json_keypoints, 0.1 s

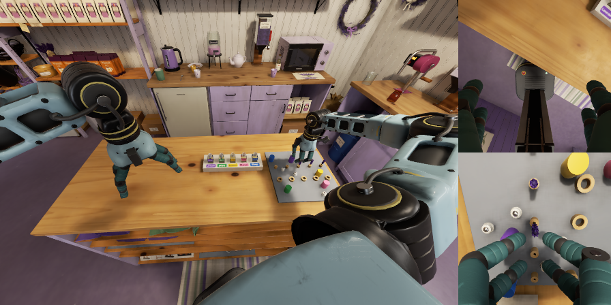R 335 -583 86, 0 0 -100, -86 50 0, 18, tips 19 -17 131, 19 17 131, -19 17 131, -19 -17 131. L 409 8 313, 0 0 -100, 0 -100 0, 112, tips 19 66 131, 19 -66 131, -19 -66 131, -19 66 131. Head -33 47. Camera 111 -37 637, 57 -37 -73, -54 -84 0
{"right": {"points": [334.6, -583.2, 205.8, 351.1, -592.5, 85.8, 318.6, -573.6, 85.8], "thumb": [18.6, -17.2, 130.8], "index": [18.6, 16.6, 131.0], "middle": [-18.6, 16.9, 131.0], "ring": [-18.6, -16.8, 130.8]}, "left": {"points": [408.4, 8.0, 432.9, 408.8, -57.8, 312.9, 408.7, 73.9, 313.0], "thumb": [18.6, 66.1, 131.0], "index": [18.6, -66.1, 131.0], "middle": [-18.6, -66.1, 131.0], "ring": [-18.6, 66.1, 131.0]}, "head": [-0.575, 0.821]}

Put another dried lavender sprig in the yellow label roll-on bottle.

{"right": {"points": [334.1, -582.5, 188.8, 348.7, -590.6, 68.9, 320.1, -573.9, 68.8], "thumb": [18.6, -15.2, 130.8], "index": [18.6, 12.6, 130.0], "middle": [-18.6, 12.9, 130.0], "ring": [-18.6, -12.8, 129.8]}, "left": {"points": [408.4, 7.7, 432.9, 408.9, -58.0, 312.8, 408.7, 73.7, 313.0]}}
